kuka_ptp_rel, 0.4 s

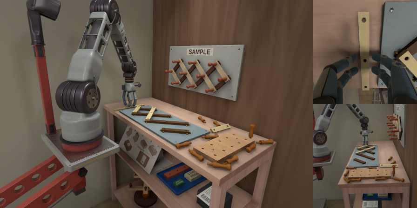R joints -30 28 113 0 39 128, 729 250 32, 0 0 -100, -14 -99 0, 34, tips 18 -25 147, 18 25 147, -18 24 147, -18 -25 147. Torso joints 375. Base. Camera 18 -700 371, 69 67 -28, 70 -71 2

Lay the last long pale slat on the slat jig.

PTP_REL {A1 -0.20, A2 1.38, A3 0.72, A4 -0.74, A5 -2.59, A6 0.80}
GRIP(33.2)
